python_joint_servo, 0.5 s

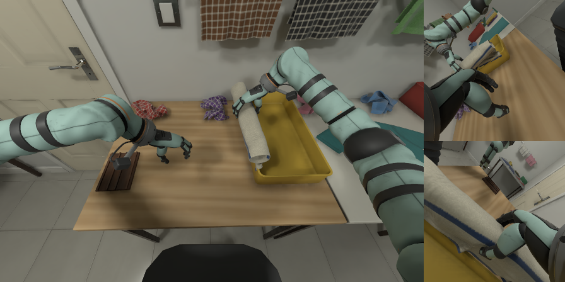R joints 71 39 -37 67 127 -104 -24, 584 -130 156, 0 0 -100, -3 100 -1, 51, tips 13 10 104, 18 73 105, 4 74 105. L joints 67 69 -54 131 101 -67 25, 394 102 161, 0 0 -100, -34 94 0, 43, tips 13 -11 105, 18 -67 106, 3 -67 106. Torso joints 225. Base. Head 0 43. Camera 153 -1 542, 62 0 -78, 0 -100 0
right.servo_j([1.246, 0.682, -0.639, 1.175, 2.208, -1.813, -0.426])
right.gripper.move(0.051)
right.move_thumb(0.013, 0.010, 0.104)
right.move_index(0.018, 0.073, 0.105)
right.move_middle(0.004, 0.074, 0.105)
left.servo_j([1.172, 1.197, -0.942, 2.283, 1.765, -1.168, 0.434])
left.gripper.move(0.043)
left.move_thumb(0.013, -0.011, 0.105)
left.move_index(0.018, -0.067, 0.106)
left.move_middle(0.003, -0.067, 0.106)
torso.move(0.225)
base.move(0.000, 0.000, 0.000)
head.move(-0.001, 0.750)

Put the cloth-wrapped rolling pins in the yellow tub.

right.servo_j([1.248, 0.683, -0.640, 1.176, 2.210, -1.814, -0.424])
right.gripper.move(0.036)
right.move_thumb(0.014, 0.030, 0.101)
right.move_index(0.018, 0.059, 0.104)
right.move_middle(0.004, 0.066, 0.104)
base.move(0.000, -0.009, -0.001)
